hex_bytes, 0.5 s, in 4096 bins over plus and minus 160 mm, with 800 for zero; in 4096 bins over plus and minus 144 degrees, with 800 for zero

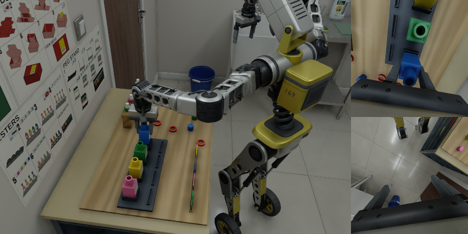R 373 604 1388, 0 100 0, -82 0 -57, 110. L -112 786 850, 0 100 0, -99 0 13, 44. Base. Camera 899, 1 64 77, 100 -2 0

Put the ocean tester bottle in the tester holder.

80080080080080080000080E80285F80280E800B06800800800
